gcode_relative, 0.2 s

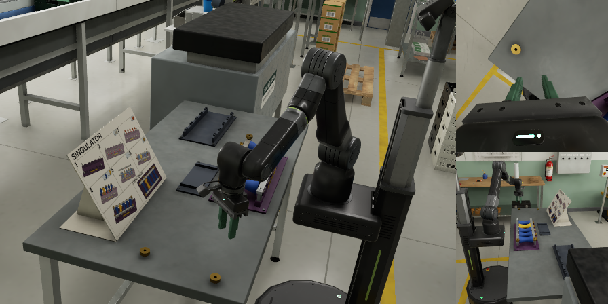R 320 506 131, 0 -1 -100, 75 -66 1, 40. Base. Camera 86 1586 916, 21 -87 -44, -96 -27 9

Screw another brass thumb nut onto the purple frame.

G91 G1 X1.1 Y36.3 Z-5.4 A-0.1 B0.0 C8.1 S39.5
